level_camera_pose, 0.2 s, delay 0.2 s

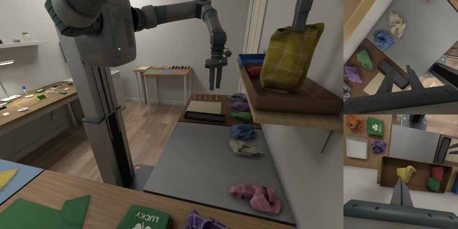R 338 9 497, 5 100 4, 28 -5 96, 2. L 238 315 931, 0 100 0, -83 0 -56, 41. Camera 1377, -2 46 89, 100 5 0
R585502374505600504528495596002 L559579483500600500417500444041

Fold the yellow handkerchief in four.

R583503367505600503528495596000
